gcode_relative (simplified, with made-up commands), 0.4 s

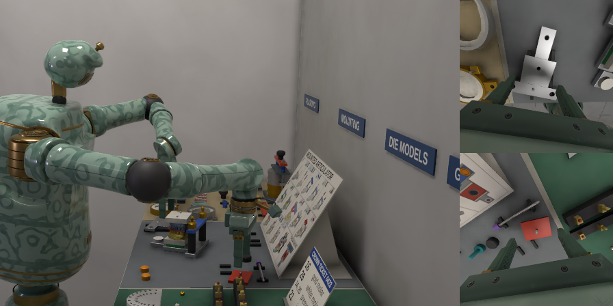R 573 -200 915, 0 1 -100, -30 -95 0, 80. L 365 197 911, 0 -1 -100, -26 -97 1, 81. Base. Camera 441 -1476 1426, 7 98 -19, 100 -7 3

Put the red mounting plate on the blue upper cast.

T1 G91 G1 X-1.6 Y1.1 Z-21.2
